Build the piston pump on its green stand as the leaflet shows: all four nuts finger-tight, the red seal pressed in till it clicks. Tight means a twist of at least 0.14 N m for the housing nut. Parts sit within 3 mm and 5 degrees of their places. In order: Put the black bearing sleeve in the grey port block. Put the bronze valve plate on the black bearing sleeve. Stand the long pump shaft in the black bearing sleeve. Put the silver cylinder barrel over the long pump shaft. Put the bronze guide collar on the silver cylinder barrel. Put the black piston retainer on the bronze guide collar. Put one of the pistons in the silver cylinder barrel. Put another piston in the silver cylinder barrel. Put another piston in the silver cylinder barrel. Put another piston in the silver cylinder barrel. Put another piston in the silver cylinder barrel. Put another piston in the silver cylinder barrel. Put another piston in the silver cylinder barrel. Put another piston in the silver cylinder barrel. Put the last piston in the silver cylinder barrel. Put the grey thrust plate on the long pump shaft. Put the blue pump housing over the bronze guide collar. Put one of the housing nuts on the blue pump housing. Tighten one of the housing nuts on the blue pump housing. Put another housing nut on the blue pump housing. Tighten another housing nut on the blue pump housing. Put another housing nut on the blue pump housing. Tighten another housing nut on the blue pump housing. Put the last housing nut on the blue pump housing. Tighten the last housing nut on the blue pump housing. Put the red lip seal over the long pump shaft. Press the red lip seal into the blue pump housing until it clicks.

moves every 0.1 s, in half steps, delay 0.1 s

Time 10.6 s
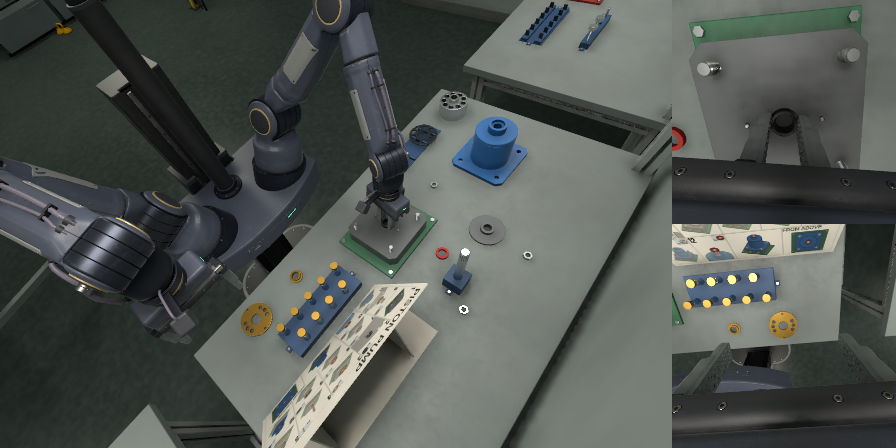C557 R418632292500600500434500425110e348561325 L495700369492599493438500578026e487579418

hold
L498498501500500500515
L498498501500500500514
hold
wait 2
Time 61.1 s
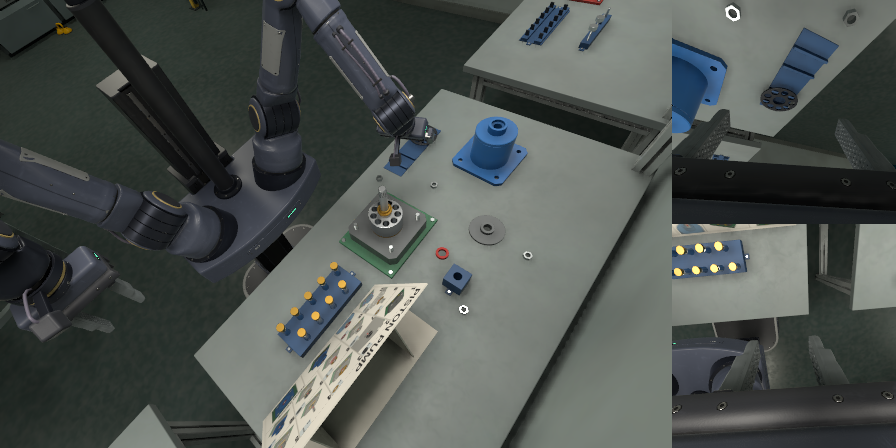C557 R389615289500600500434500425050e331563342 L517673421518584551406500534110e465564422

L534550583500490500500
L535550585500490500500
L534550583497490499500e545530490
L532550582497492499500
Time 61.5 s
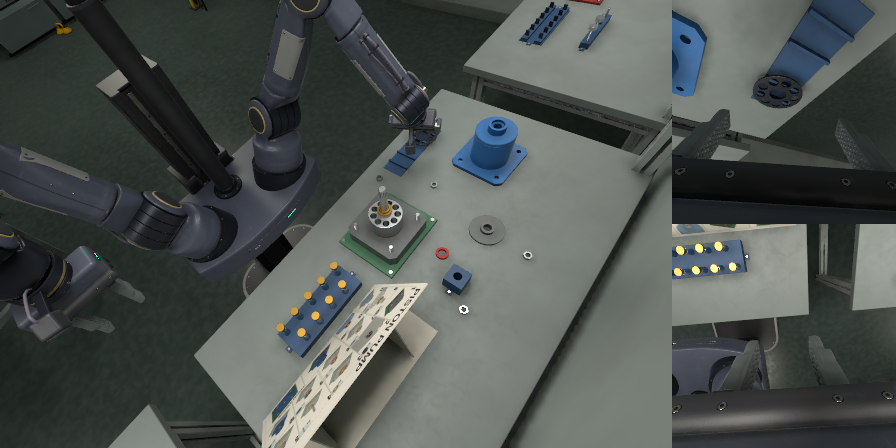C557 R389615289500600500434500425050e331563342 L526686442513585552403500525110e476570420

L529550575500492500500
L524544561500494500500
L520538548499494498500
L511528530
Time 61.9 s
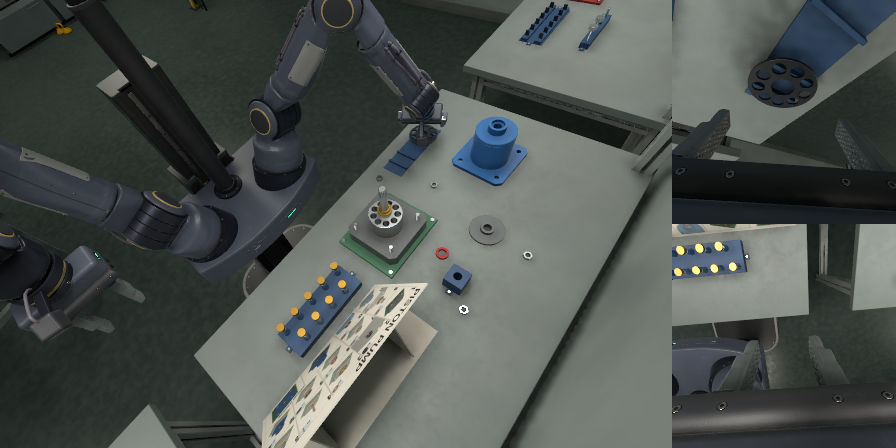C557 R389615289500600500434500425050e331563342 L531695454511585552402499521110e484577420

L504520516
L500510506
hold
hold
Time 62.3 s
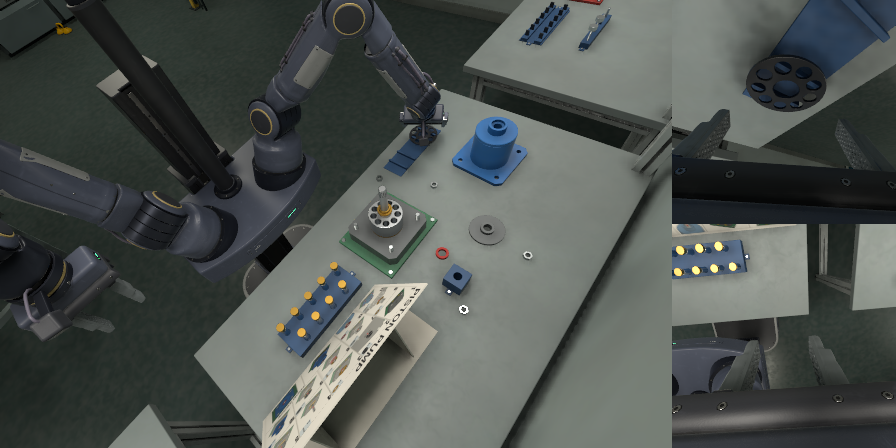C557 R389615289500600500434500425050e331563342 L532699457510585552402500520110e488580420

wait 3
L499498498
hold
hold
L498498501
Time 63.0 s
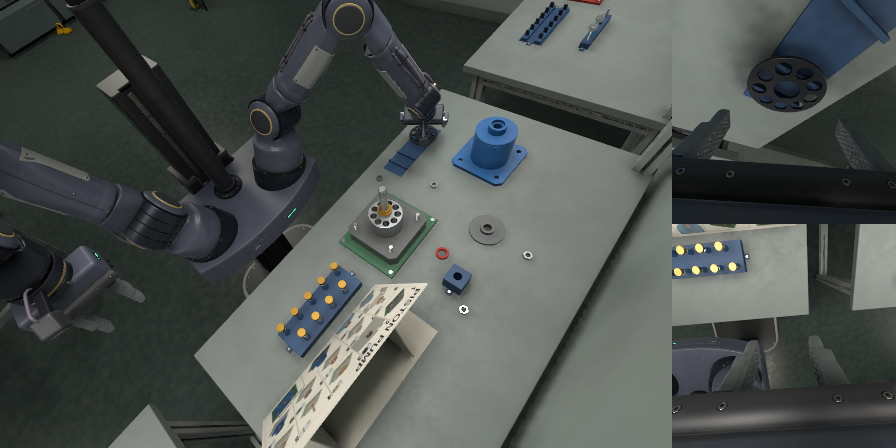C557 R389615289500600500434500425050e331563342 L532699457511585552402500520110e488580420

hold
L498500501
L496518501
L497534503
L499542503
L499540503
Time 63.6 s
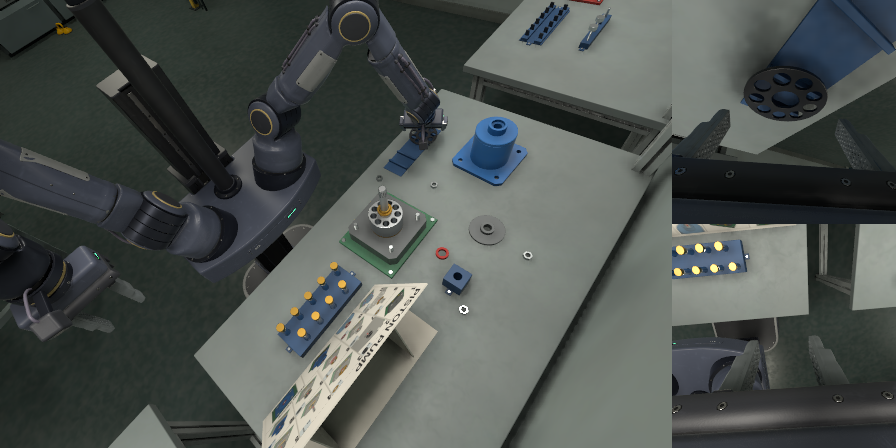C557 R389615289500600500434500425050e331563342 L532703457511585552402500520110e491583418

L496532501
L498520501
hold
hold
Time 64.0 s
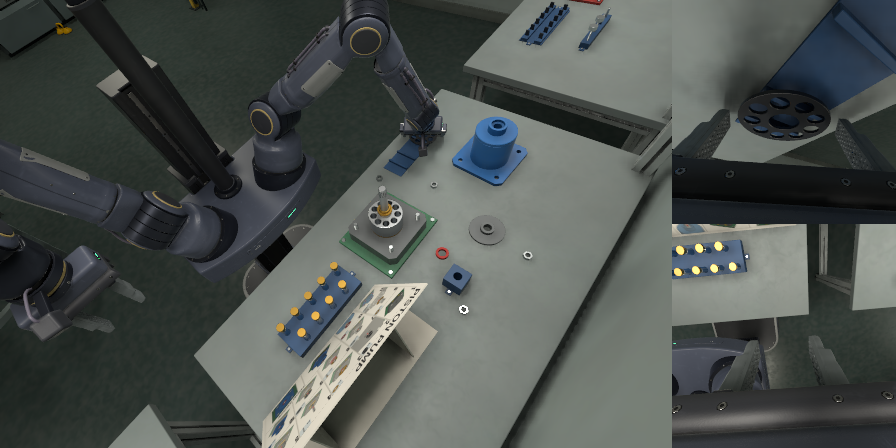C557 R389615289500600500434500425050e331563342 L532710457511585552402500520110e495589415

L498498501498500501470
hold
L498500501500500500500
hold
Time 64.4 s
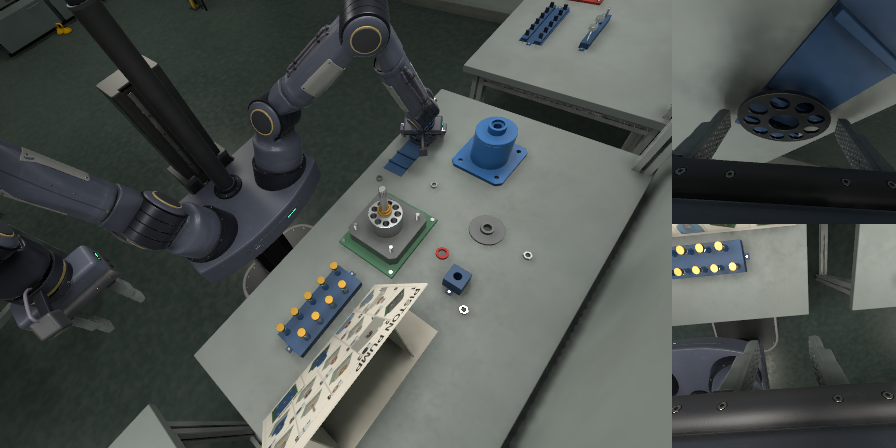C557 R389615289500600500434500425050e331563342 L532710457510585552402500520094e495589416

hold
hold
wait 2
L497466497
L494432489
